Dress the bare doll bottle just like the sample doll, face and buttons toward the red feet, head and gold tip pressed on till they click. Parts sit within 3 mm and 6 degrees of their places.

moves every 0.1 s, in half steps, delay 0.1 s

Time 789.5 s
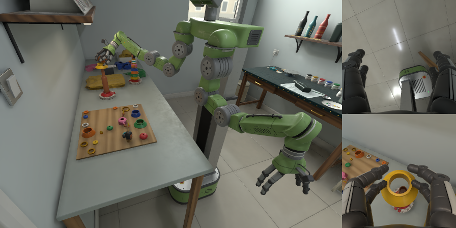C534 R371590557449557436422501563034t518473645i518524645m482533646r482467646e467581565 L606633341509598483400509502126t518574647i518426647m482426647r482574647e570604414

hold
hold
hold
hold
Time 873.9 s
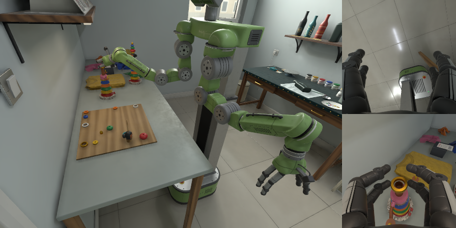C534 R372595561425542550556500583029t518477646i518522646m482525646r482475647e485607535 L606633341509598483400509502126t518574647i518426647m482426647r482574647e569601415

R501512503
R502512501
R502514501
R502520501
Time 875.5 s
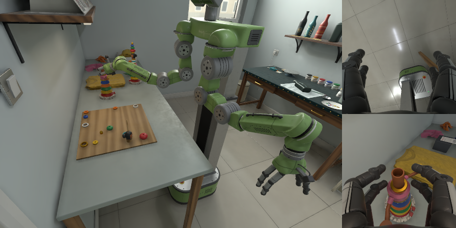C534 R371610562425542550556500583049t518467647i518532647m482533646r482467646e489612535 L606633341509598483400509502126t518574647i518426647m482426647r482574647e569601415

R517472489
R527460476500498500500
R535456462500492500500t500502500i500498500m500498500r500502500
R536464438500480500500t500504499i500495499m500495499r500505499
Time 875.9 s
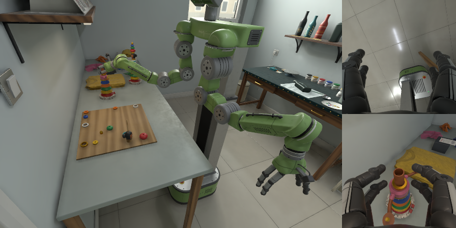C534 R373606560425542550556500583050t518467647i518532647m482533646r482467646e491611534 L606633341509598483400509502126t518574647i518426647m482426647r482574647e569601415

R534480416500472500500t500502500i500499500m500498500r500502500
R525500400500470500500t500503500i500496500m500496500r500504500
R515514394500470500500t500499501i500501501m500501501r500499501
R504526393500474500500t500499500
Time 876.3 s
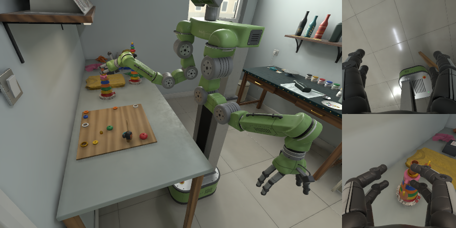C534 R381600541417542536540500592044t518470646i518530646m482530646r482470646e498612533 L606633341509598483400509502126t518574647i518426647m482426647r482574647e569601415

R497534393500476500500i500502500
R491538395498478499500r500499500
R492542398498478499500
R490544401500478500500
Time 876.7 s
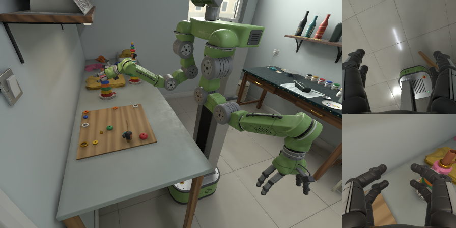C534 R380605521412542523525500597045t518469647i518530647m482531647r482469647e500614529 L606633341509598483400509502126t518574647i518426647m482426647r482574647e569601415

R489550403500478500500
R486554405500480500500
R485558407498480499500
R484560409497480501500
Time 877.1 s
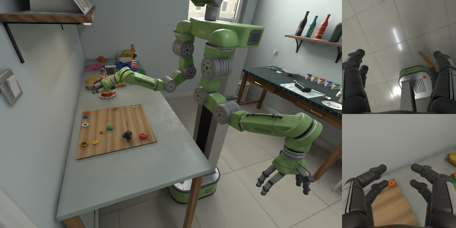C534 R377617496410542509509499600046t518469646i518531647m482531647r482469647e498616525 L606633341509598483400509502126t518574647i518426647m482426647r482574647e569601415

R484562409499480502500
R483562411500480500500
R483560411500482500500
R485558414498482499500
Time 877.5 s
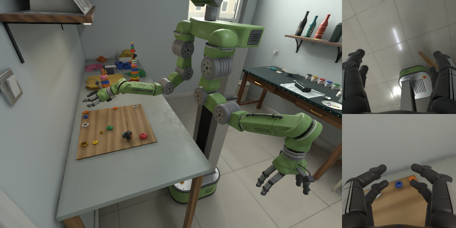C534 R374628479409542498497499600046t518469646i518531647m482531647r482469647e494618520 L606633340509598483400509502126t518574647i518426647m482426647r482574647e569601415

R486554422498482499500
R489542441499486502500
R493528462499490502500
R498512483
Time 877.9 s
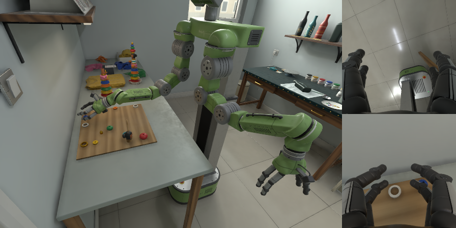C534 R371640460410542487486499599046t518469646i518531647m482531647r482469647e489618514 L606633340509598483400509502126t518574647i518426647m482426647r482574647e569601415

hold
hold
hold
hold
